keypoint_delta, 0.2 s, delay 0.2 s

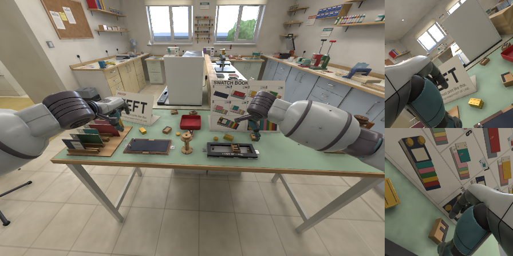R 343 428 555, 39 92 -3, 11 -1 99, 39, tips 21 17 153, 22 98 154, 9 55 92. L -322 322 512, -7 90 42, -6 42 -91, 49, tips 22 -10 153, 22 -105 154, 8 -55 93. Camera 476, 0 59 81, 100 0 0

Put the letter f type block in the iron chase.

R504521499500499506499499497t500501500i500500500m500500501 L500500500500498504500501496t500500500i499500500m500500500
